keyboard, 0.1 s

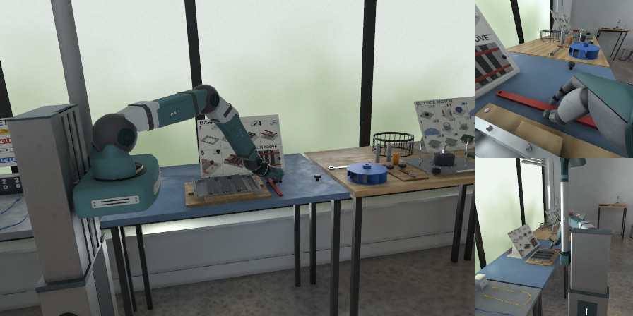R 123 557 1520, -11 78 62, 99 0 17, 4, tips 15 32 124, 16 60 125, 6 44 70. Base. Camera 573, -2 27 96, 100 6 0

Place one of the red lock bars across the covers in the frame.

> a1 r15 x4 middle 0 0 -2
